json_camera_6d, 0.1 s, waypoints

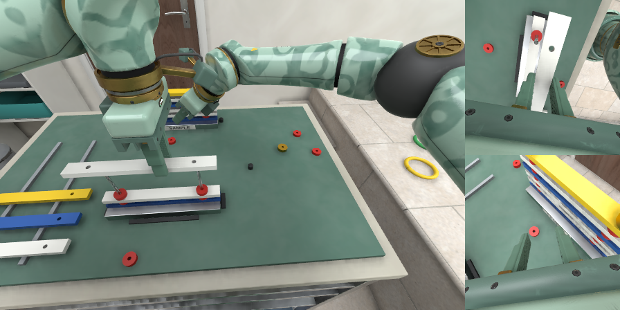R -134 -111 541, -60 29 74, 43 -66 61, 41. L -115 11 326, 1 73 69, 7 69 -72, 24. Base. Head -4 46. Camera 425, 0 -69 -73
{"right": {"position": [-0.134, -0.111, 0.541], "rotation": [-0.669, -0.691, -0.275, 0.433, -0.662, 0.611], "gripper": 0.041}, "left": {"position": [-0.115, 0.011, 0.326], "rotation": [0.998, -0.052, 0.045, 0.069, 0.687, -0.724], "gripper": 0.024}, "base": [0.000, 0.000, 0.000], "head": [-0.067, 0.811]}

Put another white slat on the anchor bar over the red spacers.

{"right": {"position": [-0.135, -0.111, 0.540], "rotation": [-0.677, -0.685, -0.270, 0.426, -0.663, 0.615], "gripper": 0.041}, "left": {"position": [-0.117, -0.001, 0.340], "rotation": [0.998, -0.051, 0.046, 0.069, 0.687, -0.724], "gripper": 0.015}, "base": [0.000, 0.000, 0.000], "head": [-0.078, 0.811]}
